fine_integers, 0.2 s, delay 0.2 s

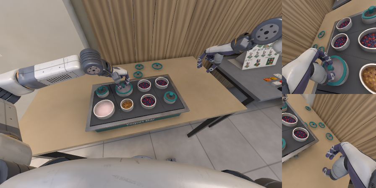R 559 -301 237, 0 1 -100, 82 58 1, 33, tips 15 23 124, 23 71 125, 6 71 125, -10 40 66, -21 39 59. L 496 132 143, 0 0 -100, -82 57 0, 25, tips 15 -27 124, 24 -67 126, 7 -67 125, -10 -41 61, -22 -40 55. Base. Camera 126 5 535, 62 4 -78, 6 -100 0
55938,-30066,23659,-14452,-27849,-127,3292,1457,2323,12377,2343,7102,12529,645,7126,12513,-994,4023,6617,-2148,3897,5949,49621,13168,14289,14531,-27808,-38,2485,1479,-2714,12397,2368,-6700,12560,653,-6699,12484,-993,-4115,6083,-2183,-3984,5539,0,0,0

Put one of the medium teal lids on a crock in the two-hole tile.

55938,-30064,23659,-14451,-27850,-126,3292,1468,2301,12380,2341,7109,12527,643,7133,12510,-996,4024,6618,-2140,3907,5947,50802,12879,17859,14660,-27752,-34,3300,1479,-2314,12497,2368,-7100,12560,653,-7099,12584,-993,-4015,6583,-2083,-3884,5939,6,-8,-1
